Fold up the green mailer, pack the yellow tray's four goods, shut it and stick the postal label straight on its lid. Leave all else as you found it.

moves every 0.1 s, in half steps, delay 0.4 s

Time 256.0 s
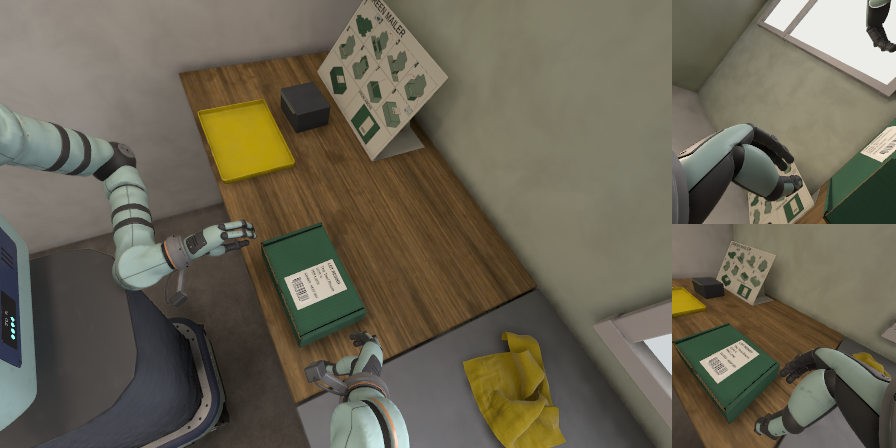C558 R524652275460587528575514564056t513504605i518573606m504574605e486618184 L477662332577551538455586475016t513475604i518446605m504446605e397666376

hold
R496496502
hold
hold
R497498501
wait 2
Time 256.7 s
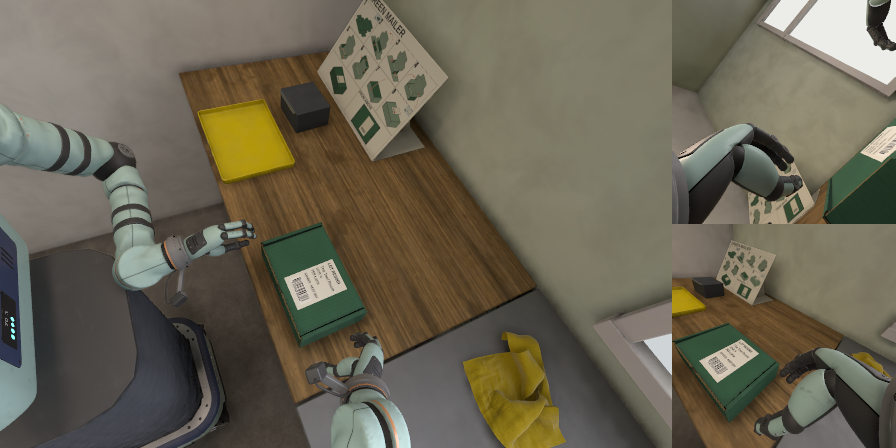C558 R524652276460587528575514564057t513504605i518573606m504574605e486618185 L477662332577551538455586475016t513475604i518446605m504446605e397666376

hold
hold
hold
hold
hold
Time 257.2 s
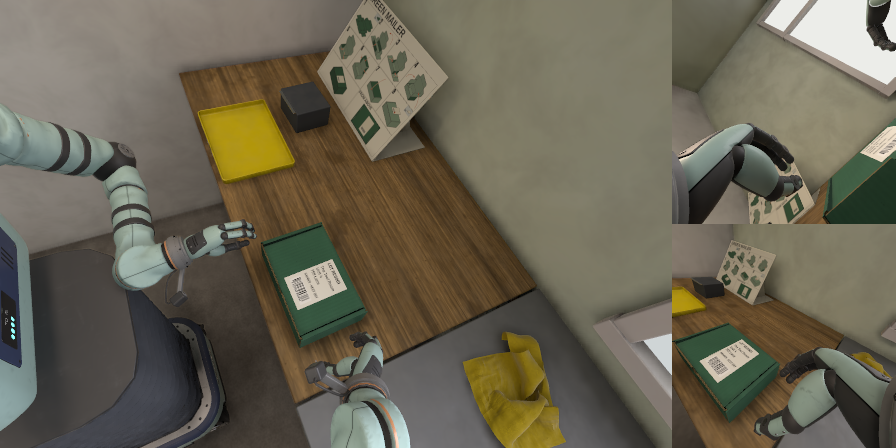C558 R524652276460587528575514564057t513504605i518573606m504574605e486618185 L477662332577551538455586475016t513475604i518446605m504446605e397666376

hold
hold
hold
hold
hold
